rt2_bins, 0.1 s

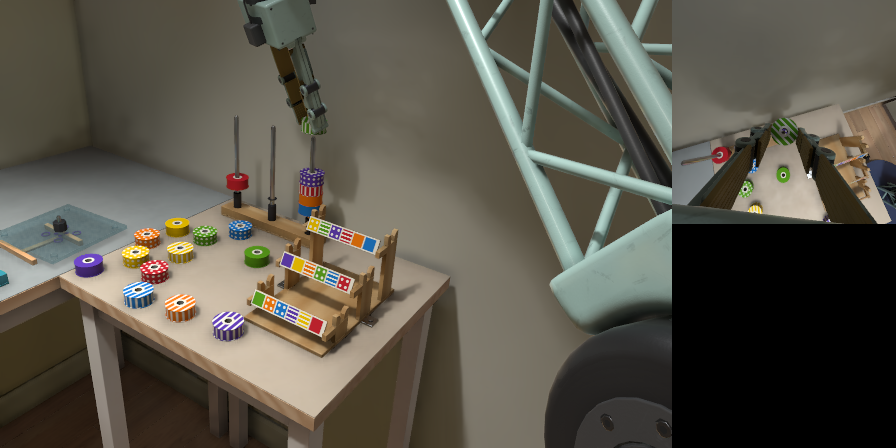R 741 -634 287, -15 -35 -93, -92 40 0, 50. Base. Camera 100 252 596, 48 -76 -44, -83 -56 7

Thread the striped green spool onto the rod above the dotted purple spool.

0 128 128 124 128 128 128 190 128 128 128
